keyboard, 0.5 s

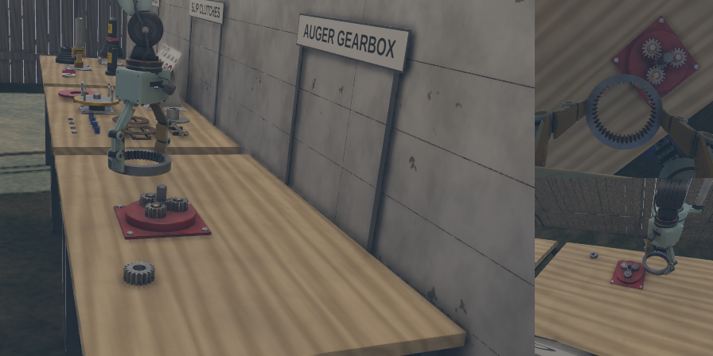R -289 438 1488, -1 100 2, -45 1 -89, 158. Camera 546, 3 29 96, 100 -10 0

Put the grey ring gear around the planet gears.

> d59 r30 s97 q1 x10
